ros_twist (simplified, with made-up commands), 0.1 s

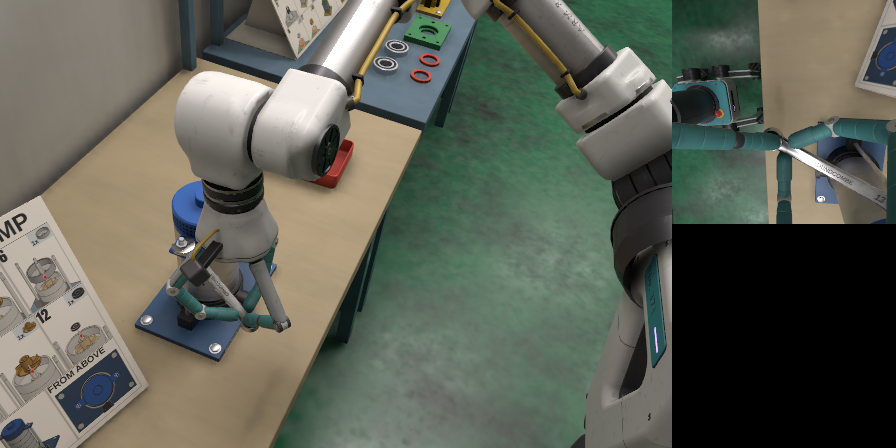R 486 30 942, -10 7 -99, 81 -57 -12, 10, tips 0 -11 166, 10 5 166, -10 6 166. Base. Camera 328 430 1573, 12 -69 -71, -95 -29 12

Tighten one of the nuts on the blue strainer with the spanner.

twist: {linear: {x: 0.000, y: 0.000, z: 0.000}, angular: {x: 0.00, y: 0.00, z: 0.00}}
gripper: {position: 0.000}
thumb: {thumb_x: 0.000, thumb_y: 0.000, thumb_z: 0.000}
index: {index_x: 0.000, index_y: 0.000, index_z: 0.000}
middle: {middle_x: 0.000, middle_y: 0.000, middle_z: 0.000}
cmd_vel: {linear: {x: 0.000, y: 0.000}, angular: {z: 0.00}}
